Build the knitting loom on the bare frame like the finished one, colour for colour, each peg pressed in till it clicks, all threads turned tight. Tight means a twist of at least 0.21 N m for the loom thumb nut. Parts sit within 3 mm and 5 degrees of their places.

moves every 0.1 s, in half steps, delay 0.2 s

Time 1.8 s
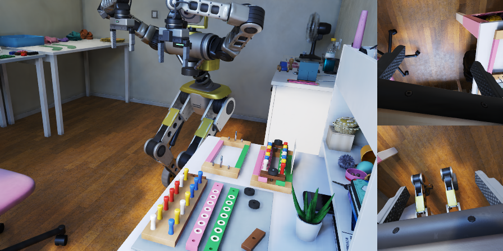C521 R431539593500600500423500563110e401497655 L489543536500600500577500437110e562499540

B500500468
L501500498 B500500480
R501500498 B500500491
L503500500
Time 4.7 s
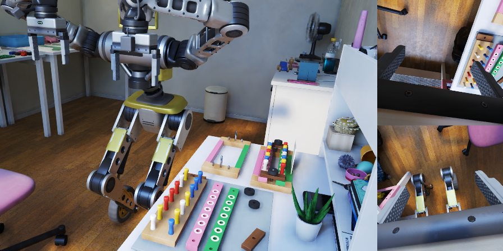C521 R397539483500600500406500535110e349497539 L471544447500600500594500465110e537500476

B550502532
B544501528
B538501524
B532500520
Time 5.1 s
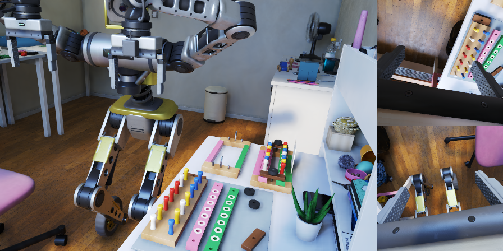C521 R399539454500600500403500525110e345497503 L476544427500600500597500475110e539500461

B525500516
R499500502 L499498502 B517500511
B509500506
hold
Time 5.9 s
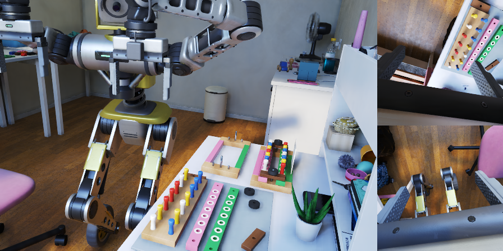C521 R401539437500600500402500519110e344497479 L479543415500600500598500482110e541499452

B500500501
B500500505
B500500511
B500500517
B500500523
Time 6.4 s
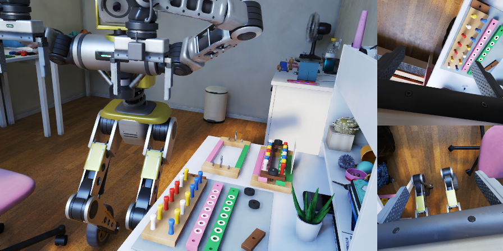C521 R402539437500600500402500518110e344497479 L481543415500600500598500483110e541499452

L502500501 B500500529
B500500535
R503500500 B500500541
B500500546
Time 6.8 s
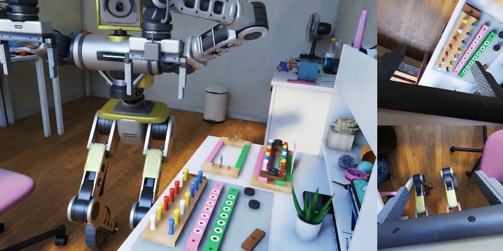C521 R409539434500600500401500510110e348497472 L489544418500600500600500490110e546500459

B500500551
B500500556
B500500560
L502500501 B500500564
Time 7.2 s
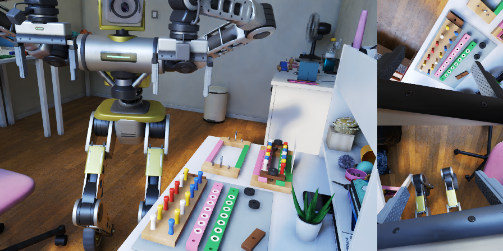C521 R423539429500600500400500495110e357497459 L504544425500600500600500505110e554500473

B500500569
B500500572
B500500575
B500500578
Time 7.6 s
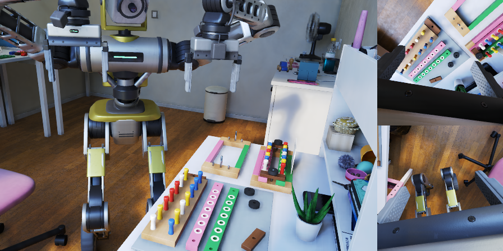C521 R443539426500600500403500476110e371497442 L524544439500600500597500525110e563500495

B500500580
B500500582
B500500583
B500500584
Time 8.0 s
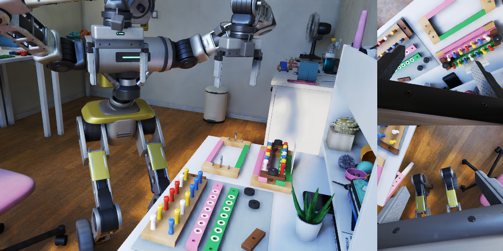C521 R467539428500600500412500453110e393497427 L542544460500600500588500547110e567500523

B500500585
B500500585
B500500585
B500500584
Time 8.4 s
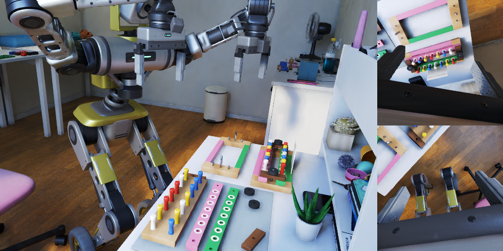C521 R492539436500600500426500432110e420497416 L556544486500600500573500568110e564500553

B500500583
B500500581
B500500579
B500500576
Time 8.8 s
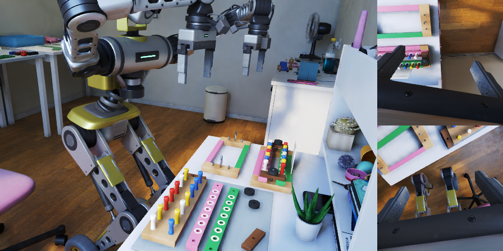C521 R513539450500600500446500416110e449497413 L563544515500600500554500584110e554500582

B500500573
B500500570
B500500566
B500500562
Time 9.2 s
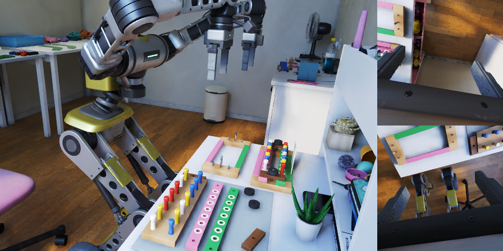C521 R529539467500600500467500406110e476497417 L563544542500600500533500594110e538500605

B500500558
B500500554
B500500549
B500500543
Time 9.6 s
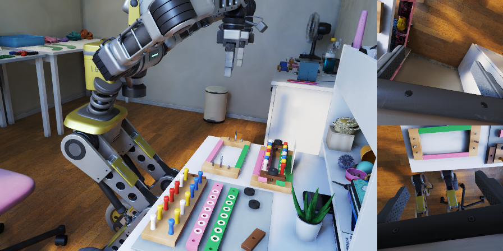C521 R539539484500600500485500401110e496497424 L558544563500600500515500599110e521500621

L501500498 B500500537
B500500532
B500500526
B500500520
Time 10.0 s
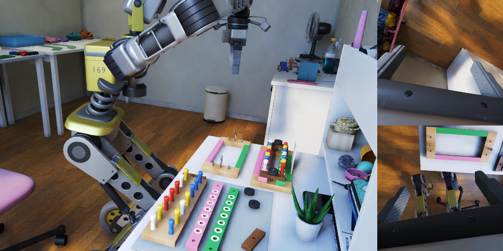C521 R543539495500600500497500400110e510497432 L553543576500600500503500600110e508500630

R500500497 B500500514
L501500498 B500500508
hold
hold
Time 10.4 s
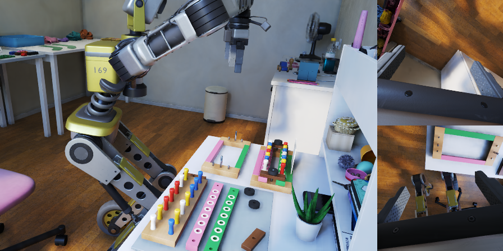C521 R545539501500600500503500400110e516497436 L550544582500600500497500600110e501500634

R497476493500504500500
R495458482500510500500
R492474463500520500500
R489504443500530500460
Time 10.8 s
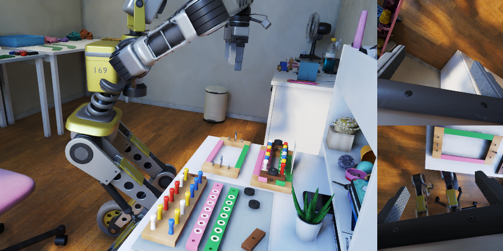C521 R545536499500600500501500400110e515496436 L550544582500600500497500600110e501500634

R487520432500536500460
R485524431500538500460e460518442
R485526431500538500460e458520446
R485524431500538500500e458526448
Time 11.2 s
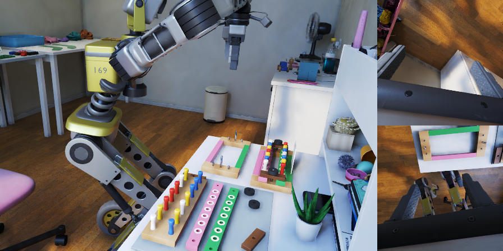C521 R542536487500600500478500402067e510498427 L550544582500600500497500600110e501500634

R485524431499538502500e459528451
R485526431499538502500
R485526431500538500500
R485524431500536500500
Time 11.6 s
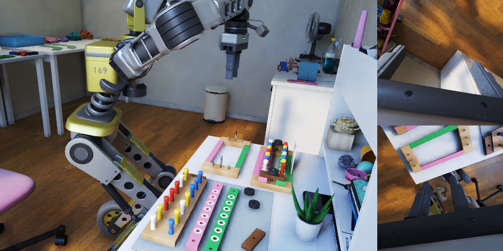C521 R539542472500600500451500413031e500503416 L550543582500600500497500600110e501500634

R487524432500536500500
R487524432500538500500
R485524431499538502500
R485524431499538502500
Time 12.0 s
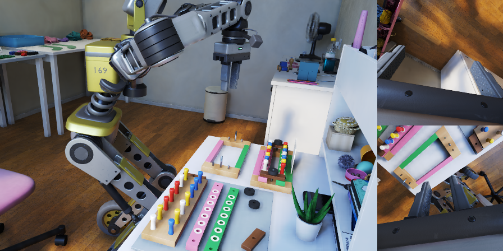C521 R535548457500600501428501430031e490512406 L550544582500600500497500600110e501500634

R485526431497536500500
R485526431498536499500
R485526431500538500500
R487524432500538500500
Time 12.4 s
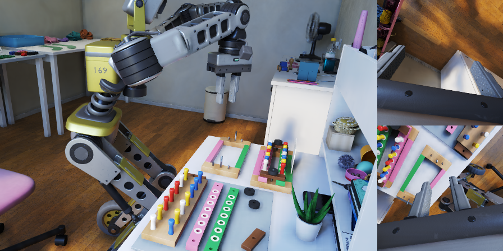C521 R532553442500600500412500453031e480521400 L550544582500600500497500600110e501500634

R487524432500538500500
R485524431500536500500
R485526431499536502500
R487524432497538500500
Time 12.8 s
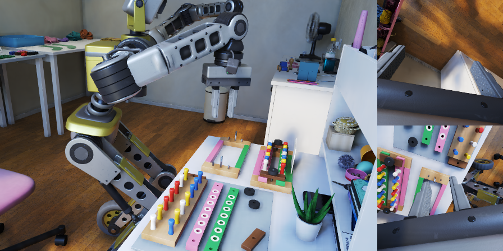C521 R529558427500600501402500480031e470530398 L550544582500600500497500600110e501500634

R487524432498538499500
R484526432500536500500e469532502
R486538434500536500500e473534503
R488552438500534500500e470526504
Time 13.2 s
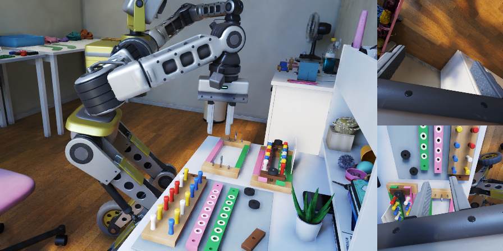C521 R525564412500600500400500509031e462537397 L550544582500600500497500600110e501500634

R491576457500524500500e468516504
R496594478498512499500
R499598492
R500590497
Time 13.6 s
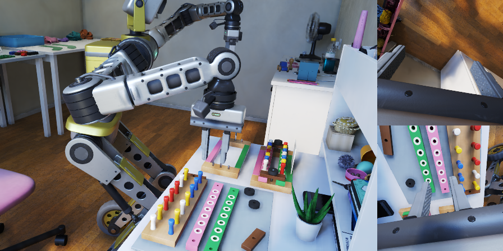C521 R523578401500600501404500529031e455542398 L550543582500600500497500600110e501500634

R500570500500500500500
R500546500e494504501
R500522500e499510502
Re502506501
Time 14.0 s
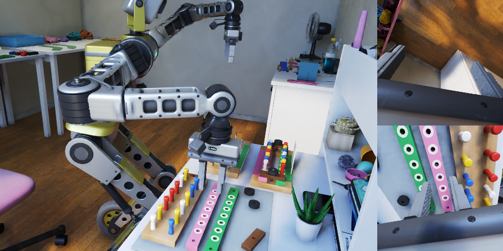C521 R523595400500600500405500530031e451543398 L550544582500600500497500600110e501500634

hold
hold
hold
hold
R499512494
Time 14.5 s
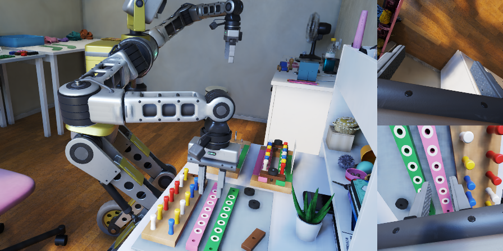C521 R523597400500600500405500530031e451544399 L550544582500600500497500600110e501499634

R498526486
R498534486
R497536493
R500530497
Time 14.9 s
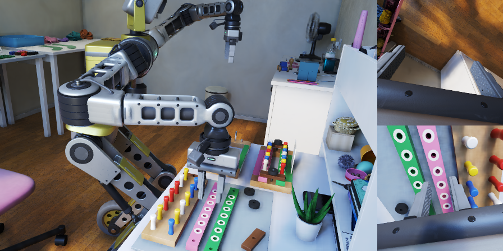C521 R523601398500600500405500530031e451544399 L550544582500600500497500600110e501499634

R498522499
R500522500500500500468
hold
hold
